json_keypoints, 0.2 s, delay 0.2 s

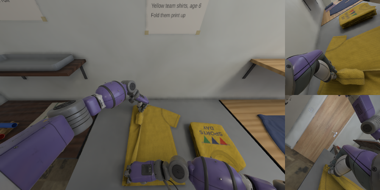R 245 55 33, 0 50 -87, 0 87 50, 0, tips 15 37 125, 22 51 126, 3 51 127, -13 47 122. L 604 7 73, -5 15 -99, -32 93 16, 0, tips 14 -38 125, 22 -49 125, 4 -50 125, -12 -47 122. Base. Head 0 40. Camera 164 0 582, 77 0 -64, 0 -100 0
{"right": {"points": [245.3, -4.9, 136.7, 245.1, 46.5, 27.8, 245.2, 63.9, 37.8], "thumb": [15.0, 36.8, 125.4], "index": [21.9, 50.7, 125.8], "middle": [3.3, 51.0, 127.3], "ring": [-12.5, 47.3, 122.1]}, "left": {"points": [610.8, -11.8, 191.1, 601.2, 16.0, 74.4, 607.6, -2.6, 71.1], "thumb": [13.6, -37.9, 124.6], "index": [21.9, -48.8, 125.2], "middle": [3.8, -50.3, 125.4], "ring": [-12.4, -47.3, 121.9]}, "base": [0.0, 0.0, 0.000], "head": [-0.002, 0.700]}

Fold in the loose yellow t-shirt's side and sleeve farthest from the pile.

{"right": {"thumb": [20.5, 79.7, 102.0], "index": [18.5, 25.5, 113.0], "middle": [5.2, 35.1, 118.4], "ring": [-12.5, 47.6, 122.0]}, "left": {"points": [611.7, 21.7, 220.9, 602.3, 47.0, 103.5, 608.7, 28.3, 100.7], "thumb": [20.6, -77.6, 103.1], "index": [17.8, -25.3, 113.3], "middle": [5.1, -38.4, 119.0], "ring": [-12.4, -48.0, 121.9]}, "base": [0.0, 0.2, 0.000]}
